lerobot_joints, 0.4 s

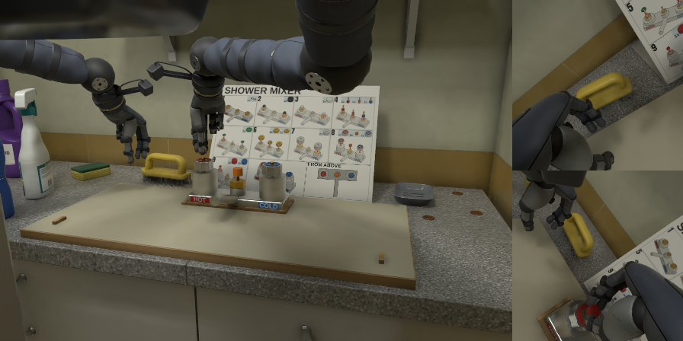R joints 50 2 -63 69 25 -63 35, 607 84 144, -1 0 -100, 91 41 0, 11, tips 15 32 124, 24 57 125, 6 59 125, -10 43 56, -22 42 51. L joints 60 44 -84 78 40 -44 54, 641 269 110, 0 0 -100, -100 -1 0, 34, tips 15 -22 125, 24 -71 125, 6 -72 126, -10 -40 66, -21 -39 59. Torso joints 906. Camera -262 -254 335, 94 23 -26, 23 -97 -1
{"right_j1.pos": 50.4, "right_j2.pos": 2.4, "right_j3.pos": -63.5, "right_j4.pos": 68.9, "right_j5.pos": 24.7, "right_j6.pos": -62.7, "right_j7.pos": 35.2, "right_grip.pos": 11, "right_thumb_x.pos": 15.4, "right_thumb_y.pos": 32.4, "right_thumb_z.pos": 124.3, "right_index_x.pos": 24.2, "right_index_y.pos": 56.9, "right_index_z.pos": 125.3, "right_middle_x.pos": 6.1, "right_middle_y.pos": 59.3, "right_middle_z.pos": 125.1, "right_ring_x.pos": -10.1, "right_ring_y.pos": 43.3, "right_ring_z.pos": 55.5, "right_little_x.pos": -22.0, "right_little_y.pos": 41.9, "right_little_z.pos": 50.8, "left_j1.pos": 60.0, "left_j2.pos": 43.7, "left_j3.pos": -84.2, "left_j4.pos": 77.9, "left_j5.pos": 40.4, "left_j6.pos": -44.3, "left_j7.pos": 54.3, "left_grip.pos": 36, "left_thumb_x.pos": 15.3, "left_thumb_y.pos": -22.2, "left_thumb_z.pos": 124.8, "left_index_x.pos": 23.9, "left_index_y.pos": -71.0, "left_index_z.pos": 125.4, "left_middle_x.pos": 5.9, "left_middle_y.pos": -71.7, "left_middle_z.pos": 125.6, "left_ring_x.pos": -9.8, "left_ring_y.pos": -40.0, "left_ring_z.pos": 65.7, "left_little_x.pos": -21.0, "left_little_y.pos": -39.0, "left_little_z.pos": 59.5, "t1.pos": 906.4}

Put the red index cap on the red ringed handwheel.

{"right_j1.pos": 50.0, "right_j2.pos": 2.1, "right_j3.pos": -63.6, "right_j4.pos": 67.4, "right_j5.pos": 24.5, "right_j6.pos": -61.3, "right_j7.pos": 34.7, "right_grip.pos": 0, "right_thumb_x.pos": 15.6, "right_thumb_y.pos": 43.6, "right_thumb_z.pos": 121.2, "right_index_x.pos": 23.1, "right_index_y.pos": 52.7, "right_index_z.pos": 123.2, "right_middle_x.pos": 6.4, "right_middle_y.pos": 52.7, "right_middle_z.pos": 122.5, "right_ring_x.pos": -10.3, "right_ring_y.pos": 43.6, "right_ring_z.pos": 55.3, "right_little_x.pos": -21.3, "right_little_y.pos": 41.1, "right_little_z.pos": 51.4, "left_j1.pos": 60.0, "left_j2.pos": 43.7, "left_j3.pos": -84.2, "left_j4.pos": 77.9, "left_j5.pos": 40.4, "left_j6.pos": -44.3, "left_j7.pos": 54.3, "left_grip.pos": 36, "left_thumb_x.pos": 15.1, "left_thumb_y.pos": -22.0, "left_thumb_z.pos": 124.8, "left_index_x.pos": 23.9, "left_index_y.pos": -70.4, "left_index_z.pos": 125.4, "left_middle_x.pos": 5.8, "left_middle_y.pos": -71.0, "left_middle_z.pos": 125.6, "left_ring_x.pos": -9.8, "left_ring_y.pos": -40.0, "left_ring_z.pos": 65.5, "left_little_x.pos": -21.2, "left_little_y.pos": -39.1, "left_little_z.pos": 59.0, "t1.pos": 906.4}
